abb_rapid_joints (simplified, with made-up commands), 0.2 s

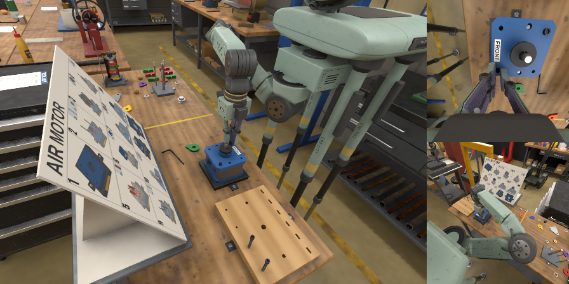R joints 72 115 -58 137 -50 90 161, 483 46 80, 0 1 -100, 100 4 0, 8. Torso joints 612. Base. Camera 812 504 524, -39 -66 -64, -89 46 7
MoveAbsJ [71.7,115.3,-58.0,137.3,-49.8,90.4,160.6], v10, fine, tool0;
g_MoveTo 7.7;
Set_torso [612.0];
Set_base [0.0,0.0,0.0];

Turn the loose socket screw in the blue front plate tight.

MoveAbsJ [69.8,113.0,-57.6,137.4,-51.4,92.6,155.7], v50, fine, tool0;
g_MoveTo 13.9;
Set_torso [613.6];
Set_base [0.0,-0.1,0.0];
